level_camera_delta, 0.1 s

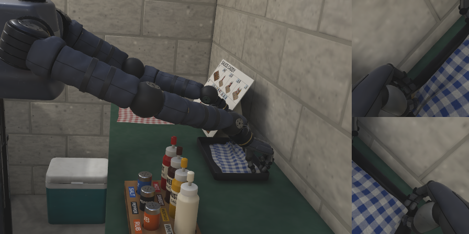R 329 570 1185, 16 98 6, 93 -17 34, 18, tips 15 30 124, 24 64 125, 7 63 125, -10 41 64, -22 39 58. L 296 570 1415, 18 98 5, -98 17 7, 17, tips 15 -31 124, 21 -63 126, 4 -63 125, -13 -64 122, -27 -66 109. Base. Camera 605, 3 33 94, 100 -9 0

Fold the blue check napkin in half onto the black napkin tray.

R499498501500500500506t500496500i500502500m500504500r500500502l500500500 L499499500500500500507t500503500i500497500m500497500r500497500l500497500 B500500500
